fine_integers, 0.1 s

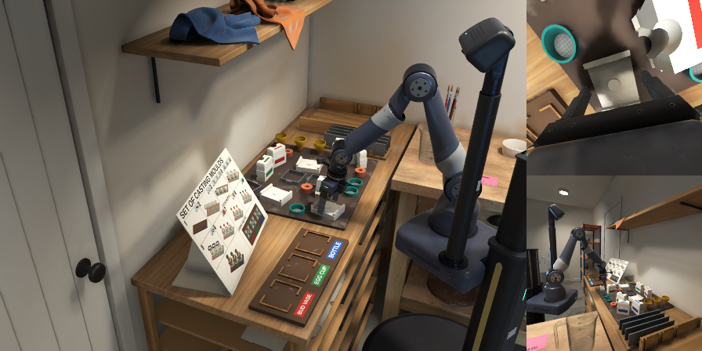R 393 268 46, 17 6 -98, 32 -95 0, 94. Base. Camera -743 1324 1050, 72 -49 -50, -57 -82 -1
39270,26849,4609,-30593,-5018,-2776,9400,0,0,0

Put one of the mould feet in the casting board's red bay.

39230,26871,3358,-30587,-5021,-2785,9400,3,-3,0
